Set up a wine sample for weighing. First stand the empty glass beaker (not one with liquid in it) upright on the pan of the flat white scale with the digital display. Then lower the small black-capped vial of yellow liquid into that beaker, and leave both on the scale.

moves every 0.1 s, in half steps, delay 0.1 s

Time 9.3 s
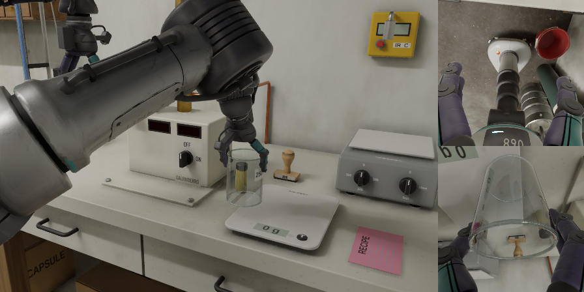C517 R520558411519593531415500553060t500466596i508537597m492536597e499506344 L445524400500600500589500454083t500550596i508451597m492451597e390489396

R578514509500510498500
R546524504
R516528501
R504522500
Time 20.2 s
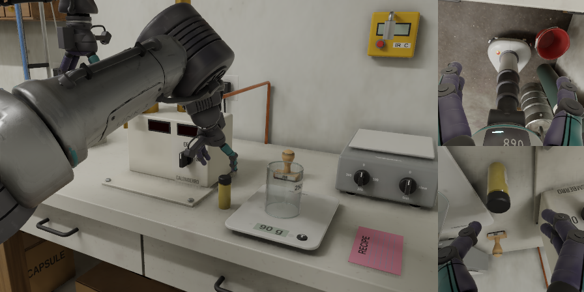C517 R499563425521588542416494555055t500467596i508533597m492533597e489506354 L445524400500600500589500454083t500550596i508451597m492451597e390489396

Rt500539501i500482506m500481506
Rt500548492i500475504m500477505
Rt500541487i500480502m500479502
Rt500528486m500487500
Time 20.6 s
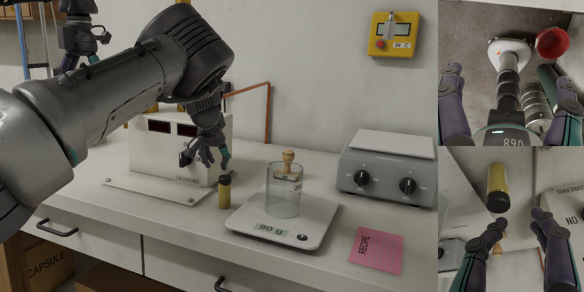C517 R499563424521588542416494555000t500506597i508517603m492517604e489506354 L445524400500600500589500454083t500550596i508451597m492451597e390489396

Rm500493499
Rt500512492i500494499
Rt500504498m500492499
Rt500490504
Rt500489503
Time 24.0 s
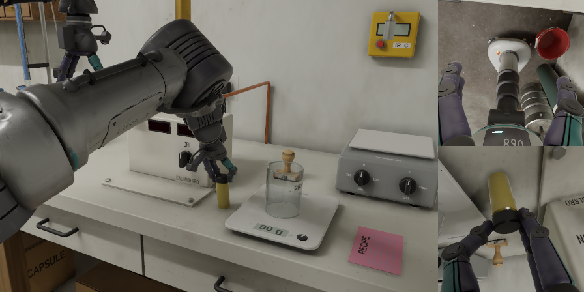C517 R500570425521588542416494555021t500479596i508512604m492511604e489510356 L445524400500600500589500454083t500550596i508451597m492451597e390489396

hold
R500494500
R500470500
R500440498
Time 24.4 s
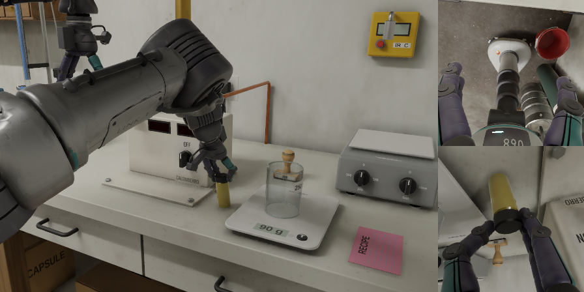C517 R500567425521588542416494555021t500480596i508513604m492512604e489509355 L445524400500600500589500454083t500550596i508451597m492451597e390489396

R498416498
R500402498
R512400495
R529408487498502502500
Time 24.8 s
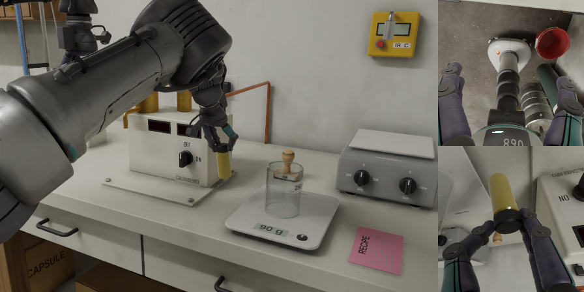C517 R501548425521588542416494555021t500480596i508513604m492512604e489501352 L445524400500600500589500454083t500550596i508451597m492451597e390489396

R556432475496504502500
R579458465494506499500
R592480460492506499500
R592496460492506499500
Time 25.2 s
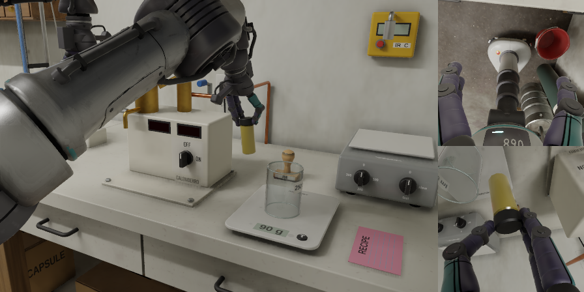C517 R517538418522590538418496558021t500480596i508513604m492512604e492500348 L445524400500600500589500454083t500550596i508451597m492451597e390489396

R575508468494504497500
R552512478496504498500
R527510488
hold
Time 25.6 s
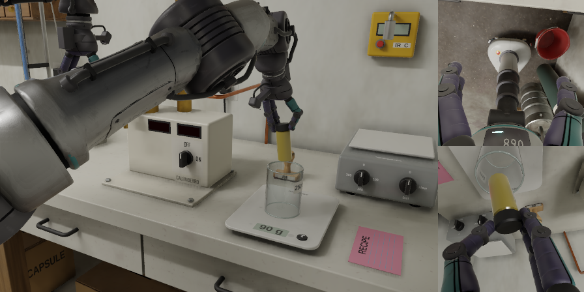C517 R529540413524591534420498560021t500480596i508513604m492512604e495504348 L445524400500600500589500454083t500550596i508451597m492451597e390489396

hold
hold
R500524498
R500550496e519518490
R500564496
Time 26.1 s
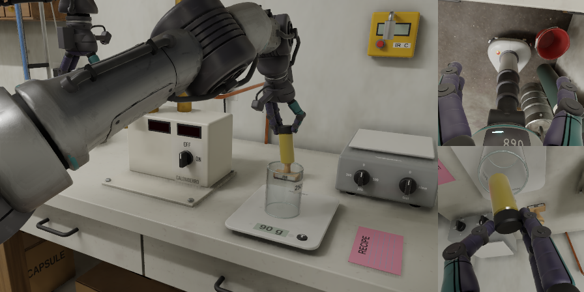C517 R529544413524591534420499560021t500480596i508513604m492512604e496506347 L445524400500600500589500454083t500550596i508451597m492451597e390489396

R500564498
R502552500
R504540502
R504528504
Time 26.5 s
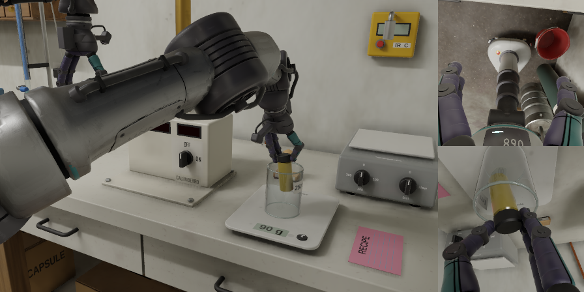C517 R529557413524591534420498560021t500480596i508513604m492512604e498510347 L445524400500600500589500454083t500550596i508451597m492451597e390489396

R503522506
R501518506
R501516506
hold
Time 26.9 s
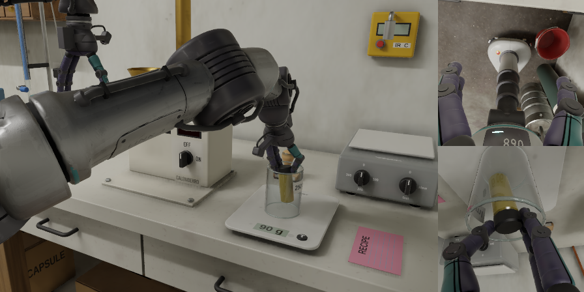C517 R530562414524591534420498560021t500480596i508513604m492512604e498514349 L445524400500600500589500454083t500550596i508451597m492451597e390489396

hold
hold
hold
Rt500499500i500499500m500499500
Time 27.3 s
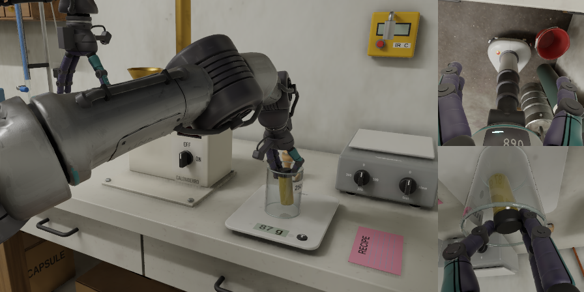C517 R530562414524591534420498560021t500480596i508513604m492512604e497514349 L445524400500600500589500454083t500550596i508451597m492451597e390489396

Rt500498500i500499500m500499500
Rt500497500i500499500
Rm500499500
hold
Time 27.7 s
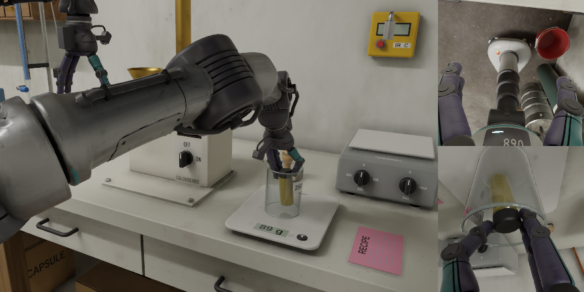C517 R530562414524591534420498560023t500478596i508513604m492511604e497514349 L445524400500600500589500454083t500550596i508451597m492451597e390489396

R500500500t500501500
hold
Rt500502500i500501500
Rt500501500
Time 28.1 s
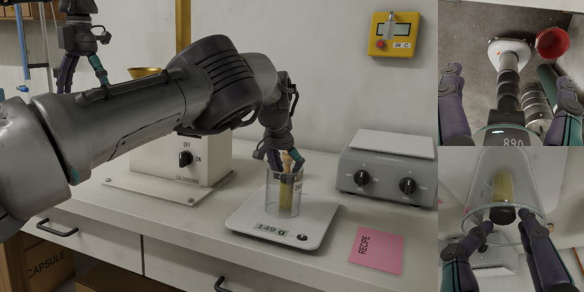C517 R530562414524591534420498560022t500478596i508513604m492512604e497514349 L445524400500600500589500454083t500550596i508451597m492451597e390489396

Rt500499500
Rt500499500
hold
R500498500
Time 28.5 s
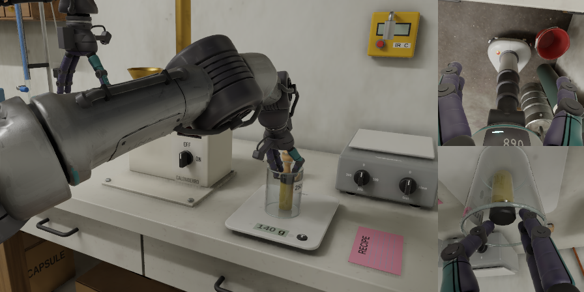C517 R530562414524591534420498560023t500478596i508513604m492512604e497514349 L445524400500600500589500454083t500550596i508451597m492451597e390489396

R500486500
R500474498
R498466498
R498460500
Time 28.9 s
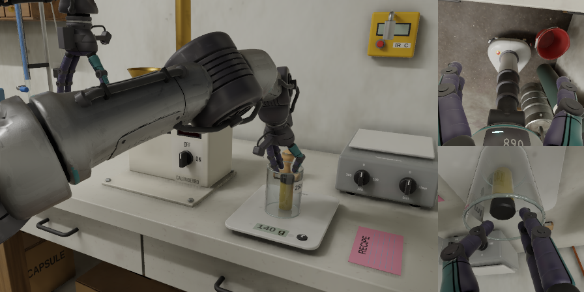C517 R530558414524591535420498560023t500478596i508513604m492512604e497512349 L445524400500600500589500454083t500550596i508451597m492451597e390489396

R496446498
R493430491
R484424477
R475428464
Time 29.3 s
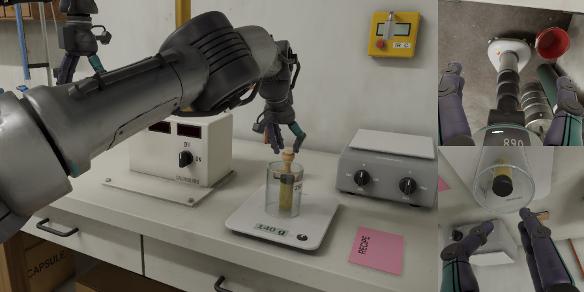C517 R528544412524591534420498560023t500478596i508513604m492512604e497504345 L445524400500600500589500454083t500550596i508451597m492451597e390489396

R475442464
R480460472
R489480485
R496492496
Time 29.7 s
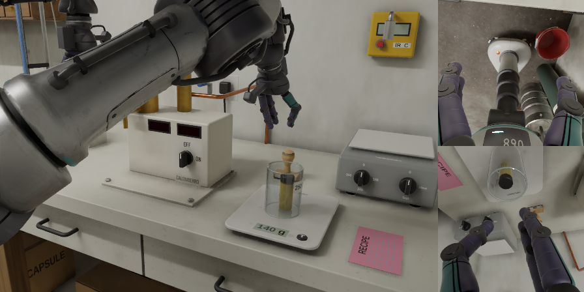C517 R524535406524591535420498560023t500478596i508513604m492512604e497496338 L445524400500600500589500454083t500550596i508451597m492451597e390489396

Re504506500
hold
hold
Rt500499500
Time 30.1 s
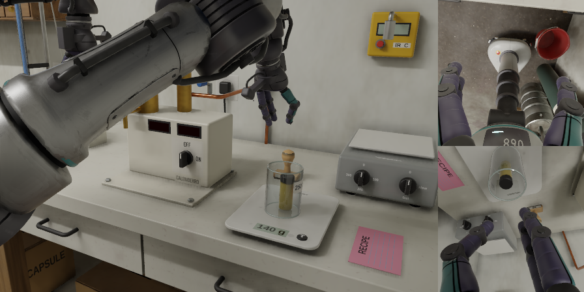C517 R524535406524591534420498560023t500478596i508513604m492512604e498497338 L445524400500600500589500454083t500550596i508451597m492451597e390489396

Rt500495501i500505500m500506500
Rt500487503i500517499m500519499
Rt500479502i500529496m500529496
Rt500477499i500531493m500530494
Rm500526493
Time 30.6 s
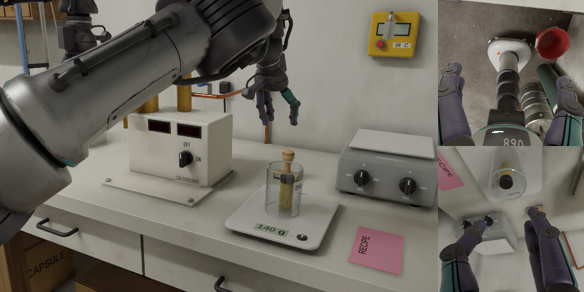C517 R524535406524591534420498560063t500459598i508536602m492531603e498497338 L445524400500600500589500454083t500550596i508451597m492451597e390489396

Ri500513495m500518493
Rt500496499m500512495
hold
Rm500505497
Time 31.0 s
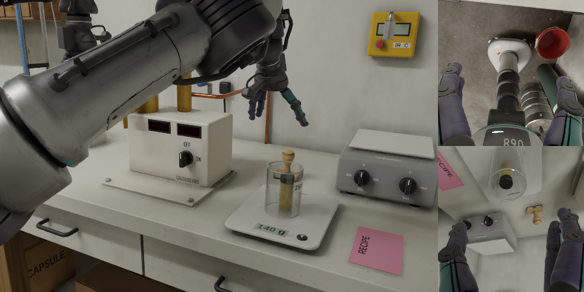C517 R524535406524591534420498560083t500450596i508548597m492545600e498497338 L445524400500600500589500454083t500550596i508451597m492451597e390489396

Rm500504497
hold
hold
hold
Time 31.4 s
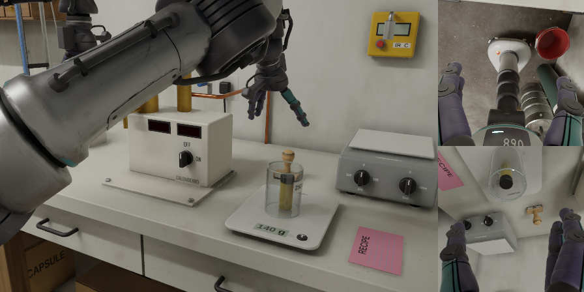C517 R524535406524591534420498560083t500450596i508549597m492546599e498497338 L445524400500600500589500454083t500550596i508451597m492451597e390489396

hold
hold
hold
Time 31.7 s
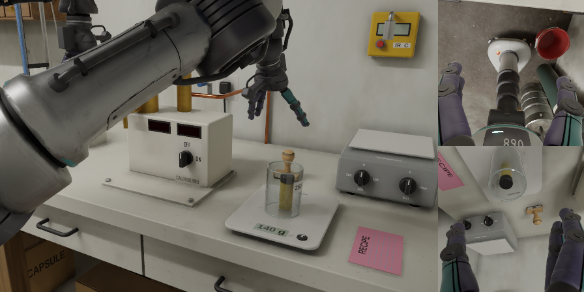C517 R524535406524591535420498560083t500450596i508549597m492546599e498497338 L445524400500600500589500454083t500550596i508451597m492451597e390489396

Rm500503498
Rm500503498
Rm500503498
Rm500504498
hold
hold
hold
hold
hold
hold
Rm500503498
Rm500503498
Rm500503498
Rm500503498
Rm500504498
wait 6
Rm500503498
done
